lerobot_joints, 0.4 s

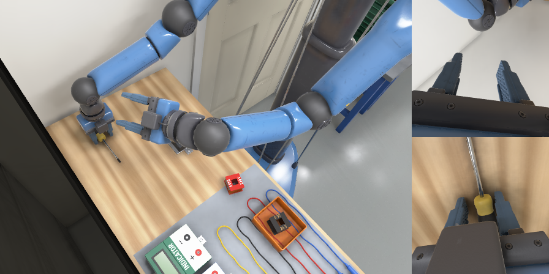R joints 9 41 33 0 -75 -93, 637 -300 16, 0 0 -100, 100 -10 0, 43. L joints -16 25 87 61 -66 -15, 622 -130 318, 30 -92 -26, 65 39 -65, 54. Torso joints 794. Base. Camera 834 271 911, -43 -32 -85, -71 70 9
{"right_j1.pos": 8.6, "right_j2.pos": 41.3, "right_j3.pos": 33.2, "right_j4.pos": 0.1, "right_j5.pos": -74.5, "right_j6.pos": -93.0, "right_grip.pos": 46, "left_j1.pos": -16.5, "left_j2.pos": 24.9, "left_j3.pos": 86.6, "left_j4.pos": 60.9, "left_j5.pos": -65.6, "left_j6.pos": -14.9, "left_grip.pos": 58, "t1.pos": 793.8, "forward.pos": 0.0, "left.pos": 0.0, "turn_left.pos": 0.0}

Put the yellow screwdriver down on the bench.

{"right_j1.pos": 8.6, "right_j2.pos": 39.6, "right_j3.pos": 38.6, "right_j4.pos": 0.2, "right_j5.pos": -78.1, "right_j6.pos": -93.0, "right_grip.pos": 50, "left_j1.pos": -16.5, "left_j2.pos": 24.9, "left_j3.pos": 86.7, "left_j4.pos": 60.9, "left_j5.pos": -65.7, "left_j6.pos": -14.9, "left_grip.pos": 58, "t1.pos": 793.8, "forward.pos": 0.0, "left.pos": 0.2, "turn_left.pos": 0.0}
